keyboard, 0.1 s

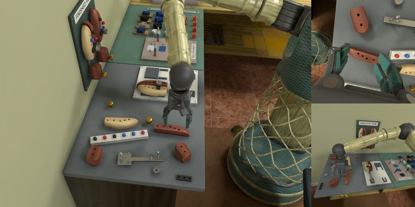R 98 839 732, 0 100 1, -99 0 13, 71. Base. Camera 953, 1 71 70, 100 -2 0

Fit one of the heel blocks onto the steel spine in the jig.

> d4 f4 s15 q7
